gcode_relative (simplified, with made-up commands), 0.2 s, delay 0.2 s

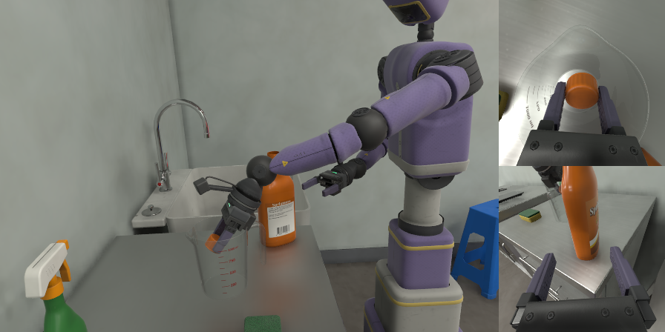R 304 3 112, 79 61 -9, 61 -79 0, 68. L 555 279 114, 58 12 -81, 21 -98 1, 38. Camera 452 960 485, 3 -96 -29, -100 -2 -7

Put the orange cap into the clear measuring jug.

T2 G91 G1 X0.0 Y0.0 Z0.0 A0.0 B0.0 C0.0 S50.4
